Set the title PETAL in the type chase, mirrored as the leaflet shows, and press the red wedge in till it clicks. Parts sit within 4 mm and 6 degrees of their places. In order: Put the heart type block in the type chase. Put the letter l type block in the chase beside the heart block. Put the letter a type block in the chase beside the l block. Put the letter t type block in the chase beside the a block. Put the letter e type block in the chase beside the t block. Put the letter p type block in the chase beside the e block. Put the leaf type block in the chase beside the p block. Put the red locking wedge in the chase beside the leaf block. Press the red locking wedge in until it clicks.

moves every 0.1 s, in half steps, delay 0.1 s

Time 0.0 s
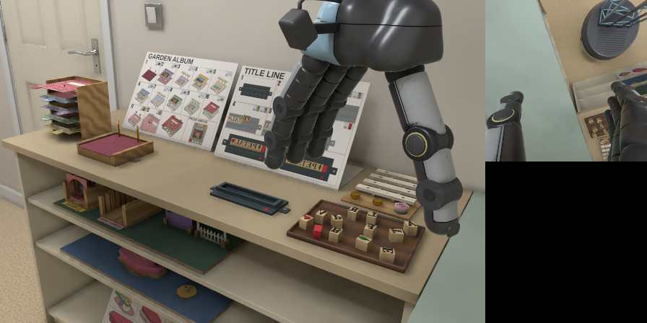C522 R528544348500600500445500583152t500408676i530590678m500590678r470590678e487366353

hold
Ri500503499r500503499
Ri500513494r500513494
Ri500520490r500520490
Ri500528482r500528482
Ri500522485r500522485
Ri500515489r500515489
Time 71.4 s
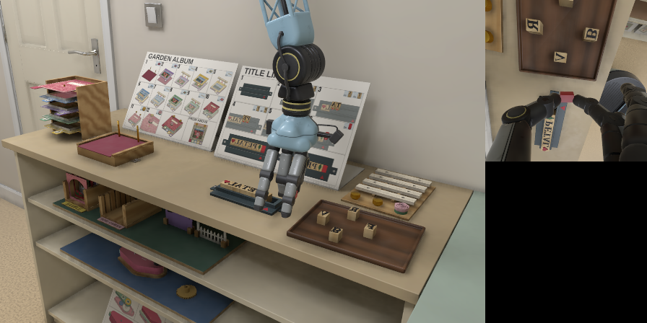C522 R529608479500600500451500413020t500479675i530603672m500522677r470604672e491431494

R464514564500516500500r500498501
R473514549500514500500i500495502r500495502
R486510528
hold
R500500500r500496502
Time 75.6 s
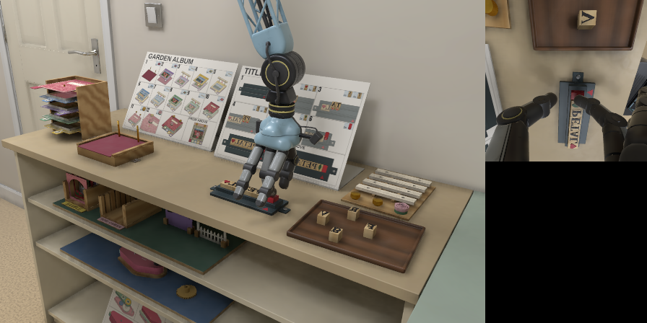C522 R525615496500600499442499419030t500471675i530625657m500525676r470625657e477441507

Rm500504503
Rm500504504
Rm500504504
R502510502t500496500m500508504
R502498502t500494500m500511504
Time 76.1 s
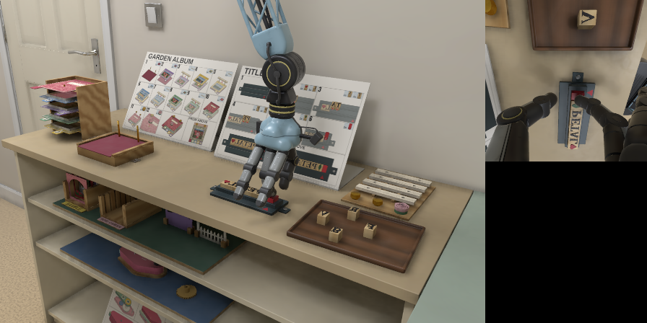C522 R525615496499600499442499419031t500471675i530625657m500526676r470625657e477442508

R498482500m500513504
R482464496m500512503
R468450495m500502499
R452448496m500496498e490432500
R442448494e485432501
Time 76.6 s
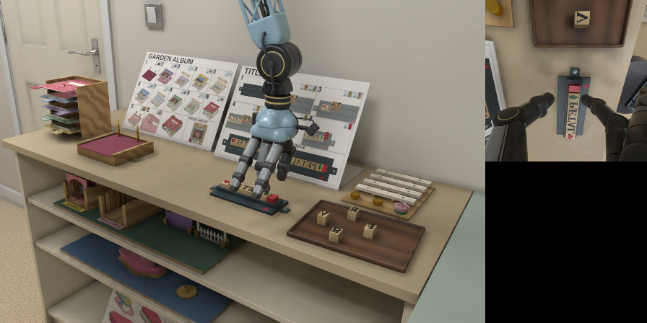C522 R522608496500600500442500419049t500466676i530625657m500538680r470625657e477433507

R434450494m500497499e484434501
R434450492e484438499
R434456492
R438460493
R446468493
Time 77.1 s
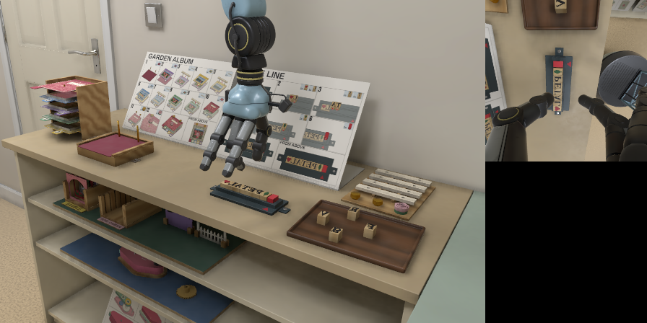C522 R505595494501600500442501419044t500465676i530625657m500533678r470625657e474415506

R457474493
R474486496
hold
hold
hold
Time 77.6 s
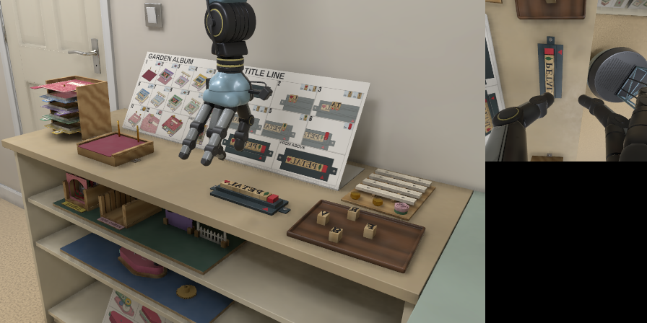C522 R496589493500600500442500419044t500465676i530625657m500533678r470625657e469408507

hold
hold
hold
hold
hold
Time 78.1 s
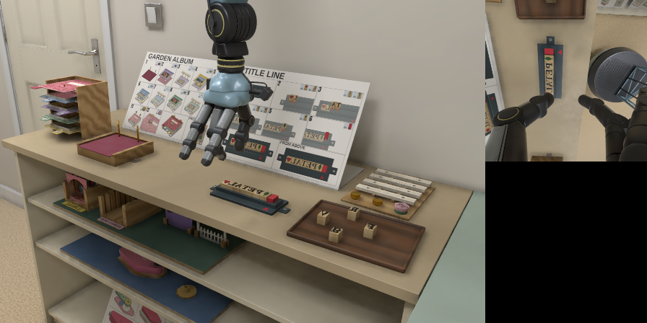C522 R496589493500600500442500419044t500465676i530625657m500533678r470625657e470408506

hold
hold
hold
hold
hold
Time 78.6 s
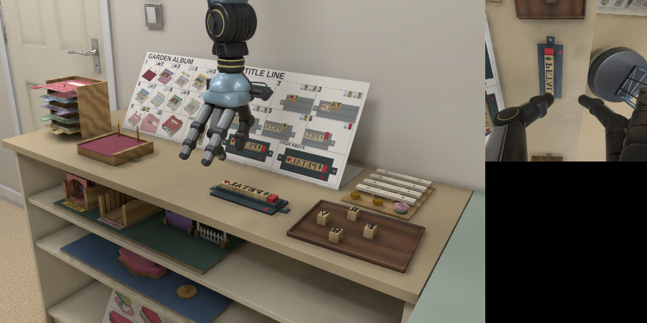C522 R496589493500600500442500419044t500465676i530625657m500533678r470625657e470408506

done
